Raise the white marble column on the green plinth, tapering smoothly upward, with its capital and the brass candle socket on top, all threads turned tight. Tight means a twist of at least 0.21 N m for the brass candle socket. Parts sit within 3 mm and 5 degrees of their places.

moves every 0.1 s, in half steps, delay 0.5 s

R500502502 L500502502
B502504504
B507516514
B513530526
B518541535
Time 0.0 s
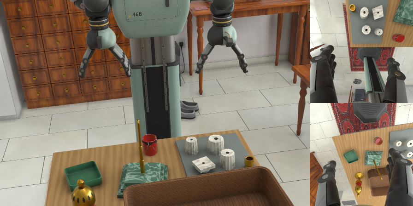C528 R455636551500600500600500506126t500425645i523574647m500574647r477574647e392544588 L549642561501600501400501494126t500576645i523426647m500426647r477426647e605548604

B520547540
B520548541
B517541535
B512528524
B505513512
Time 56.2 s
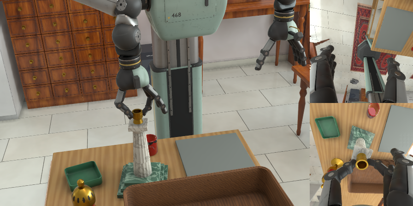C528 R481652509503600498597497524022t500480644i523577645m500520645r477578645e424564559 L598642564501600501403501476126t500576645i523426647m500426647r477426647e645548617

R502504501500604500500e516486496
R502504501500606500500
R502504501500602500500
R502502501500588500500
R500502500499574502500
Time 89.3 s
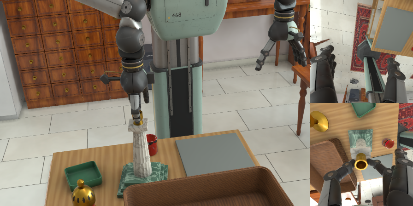C528 R481654509500600501509499600022t500479644i523584643m500519646r477584642e427564557 L598643564500600501403501476126t500576645i523426647m500426647r477426647e645548617

R503498505500566500500e510484501
R503498503500566502500i500500499
R503498503500566502500i500497501
R501498504500566500500
R501498502500566500500e502500499
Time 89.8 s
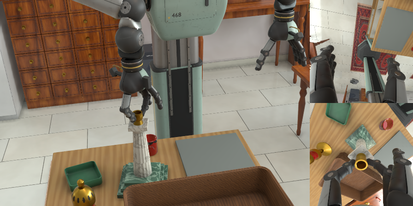C528 R481654509501600500566499575022t500479644i523581644m500519646r477578645e427564557 L598642564501600501403501476126t500576645i523426647m500426647r477426647e645548617

R503500503500566500500e510484502
R503498503500566500500
R503498503500566500500
R503500503500564500500e503502497
R501500502500478500500
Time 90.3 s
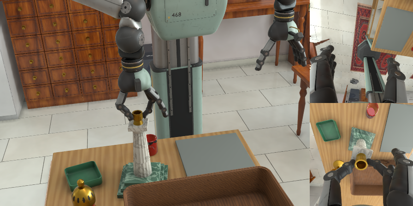C528 R481654509501600500598499522022t500479644i523579644m500519646r477578645e427564557 L598643564500600501403501476126t500576645i523426647m500426647r477426647e645548617

hold
hold
hold
hold
R501500502500512500500
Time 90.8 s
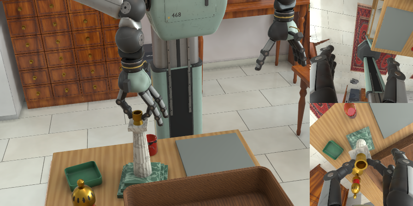C528 R481654509501600500595499470022t500479644i523578645m500519646r477578645e427564557 L598642564501600501403501476126t500576645i523426647m500426647r477426647e645548617

R501500502500524500500
R501500502500526500500
R501500502500522500500
R501500502500514500500
hold
hold
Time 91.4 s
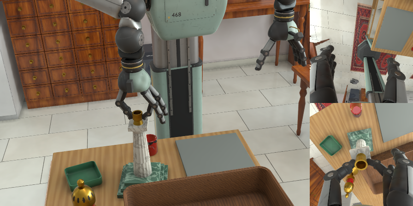C528 R481654509501600500598499481022t500479644i523578645m500518646r477578645e427563557 L598642564501600501403501476126t500576645i523426647m500426647r477426647e645548617

Rt500521492m500469485
R501498502t500507498m500489497
Rt500499500m500500501
R501494504m500501500
R500470508t500500499e510466511
R500444516t500500499m500500499e507450522
R498428541t500498500m500502499e493444535
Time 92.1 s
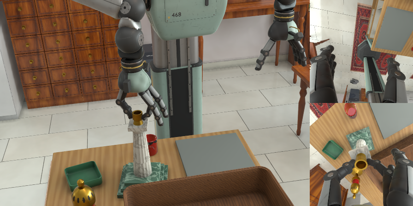C528 R481654509501600500595499469022t500479644i523578645m500519646r477578645e427564557 L598642564501600501403501476126t500576645i523426647m500426647r477426647e645548617

R494430563t500493501i500508496m500507500r500508496e483448543
R492444564t500489501i500516491m500511500r500514492e481456543
R492462556t500487501i500517490m500513501r500514492e486462538
R496482532t500488500i500515490m500512500r500513491e496474522
R499496512t500492500i500510492r500511493
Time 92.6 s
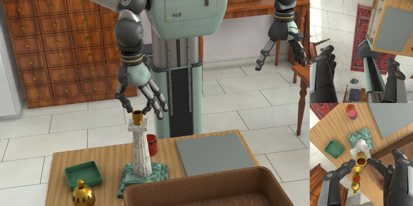C528 R481647510501600500595499468026t500477644i523578645m500521646r477578645e427559560 L598643564500600501403501476126t500576645i523426647m500426647r477426647e645548617

Rt500496500i500507495m500504500r500509494
Rr500507495
Ri500502498
hold
hold
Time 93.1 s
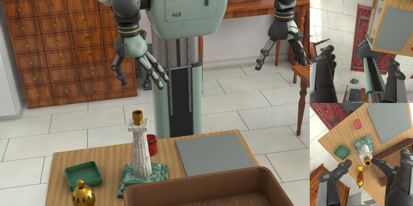C528 R480633524501600500595499468052t500465645i523595635m500534647r477592637e422549570 L598642564500600501403501476126t500576645i523426647m500426647r477426647e645548617

hold
hold
Ri500501500
hold
hold
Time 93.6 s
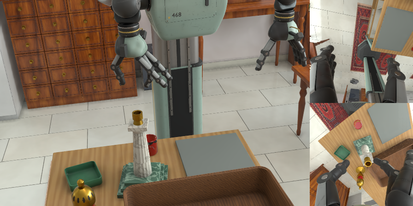C528 R480633524501600500595499468059t500461645i523602630m500538647r477601630e422548570 L598643564500600501403501476126t500576645i523426647m500426647r477426647e645548617

hold
hold
hold
hold
hold
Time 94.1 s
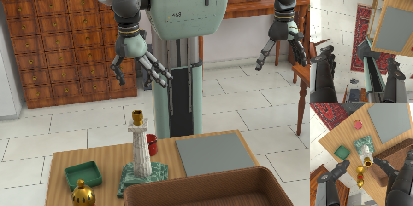C528 R480634524501600500595499468059t500461645i523603629m500538647r477601630e422548570 L598643564500600501403501476126t500576645i523426647m500426647r477426647e645548617

hold
hold
hold
